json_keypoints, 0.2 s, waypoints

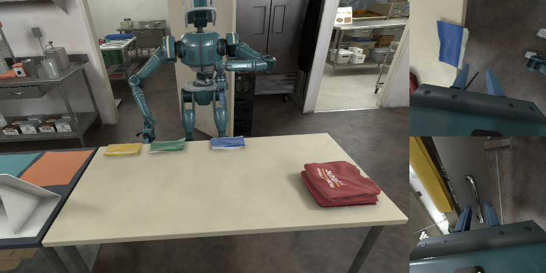R 554 -365 728, 92 0 -40, -40 -1 -92, 29. L 443 104 959, 34 1 -94, -94 0 -34, 39. Base. Camera 1707 -5 1524, -85 0 -53, 3 100 -5
{"right": {"points": [443.7, -365.2, 776.0, 563.4, -364.5, 750.2, 543.7, -364.8, 705.4]}, "left": {"points": [402.7, 103.5, 1072.1, 415.8, 104.2, 949.3, 471.2, 104.3, 969.3]}, "base": [0.0, 0.0, 0.000]}

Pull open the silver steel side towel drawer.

{"right": {"points": [462.6, -364.5, 766.9, 582.2, -363.9, 740.6, 562.3, -364.3, 695.9]}, "left": {"points": [402.7, 103.5, 1072.1, 415.8, 104.2, 949.2, 471.2, 104.3, 969.2]}}
